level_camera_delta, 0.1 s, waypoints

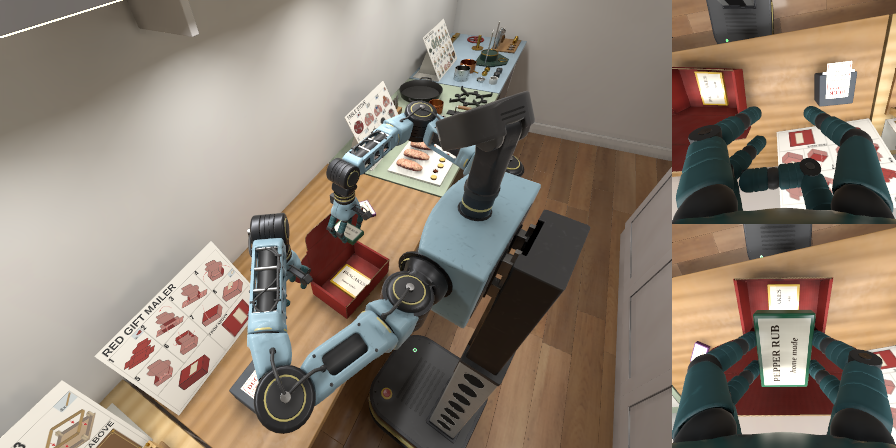R -18 766 694, 0 100 0, -65 0 -76, 49, tips 19 -32 130, 19 33 131, -19 33 131, -19 -32 131. L -164 708 451, 0 100 0, -63 0 -77, 43, tips 19 28 132, 19 -31 131, -19 -28 131, -19 -27 85. Base. Camera 1059, -5 73 69, 100 7 0

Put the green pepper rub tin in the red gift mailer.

R500628500500500500485t500527491i500457482m500458481r500542482 L500500500500500500500i500500500m500500500r500500500 B500500500
